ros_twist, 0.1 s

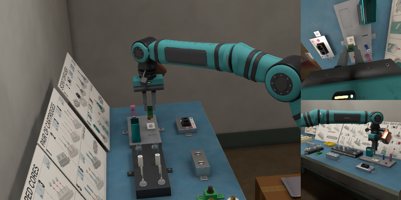R 820 -456 104, 0 0 -100, 98 21 0, 19. Camera 541 1270 818, 15 -92 -37, -99 -13 -6

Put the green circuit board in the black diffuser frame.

twist: {linear: {x: -0.195, y: -0.060, z: 0.002}, angular: {x: 0.03, y: -0.01, z: 0.08}}
gripper: {position: 0.016}
